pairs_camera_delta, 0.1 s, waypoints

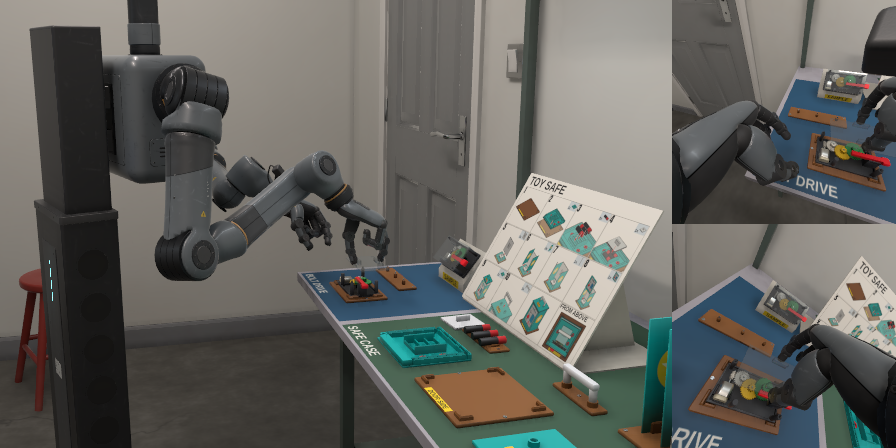R 69 70 1660, 2 97 23, 99 -5 9, 27, tips 17 17 124, 26 76 125, 6 45 63, -13 42 57. L -44 42 1767, 39 89 -24, -66 9 -74, 21, tips 17 -20 124, 26 -72 125, 6 -44 74, -13 -40 66. Base. Camera 508, 0 -98 -21

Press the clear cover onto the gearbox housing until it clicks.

R: position x=-20 y=+14 z=+12 rotation rx=+0.0 ry=+1.7 rz=+0.4 grip=-14 thumb thumb_x=+1 thumb_y=+12 thumb_z=-2 index index_x=-1 index_y=-11 index_z=-2 middle middle_x=+0 middle_y=-1 middle_z=+1 ring ring_x=+0 ring_y=+0 ring_z=+0 | L: position x=+1 y=+0 z=-1 rotation rx=-0.2 ry=-0.1 rz=+0.1 grip=+1 thumb thumb_x=+0 thumb_y=+0 thumb_z=+0 index index_x=+0 index_y=+0 index_z=+0 middle middle_x=+0 middle_y=+0 middle_z=-1 ring ring_x=+0 ring_y=-1 ring_z=-1 | base forward=+0 left=+0 turn_left=+0.0
